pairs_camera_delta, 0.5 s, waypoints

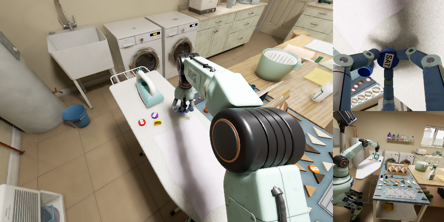R 82 -14 670, 1 64 76, -82 -43 37, 33, tips 0 -25 146, 21 12 146, -21 12 146. Base. Camera 665, 0 -64 -77

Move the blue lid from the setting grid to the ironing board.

position x=-75 y=-4 z=+53 rotation rx=+0.3 ry=-0.2 rz=+0.1 grip=-15 thumb thumb_x=+0 thumb_y=+12 thumb_z=-5 index index_x=-13 index_y=-9 index_z=-6 middle middle_x=+12 middle_y=-8 middle_z=-6
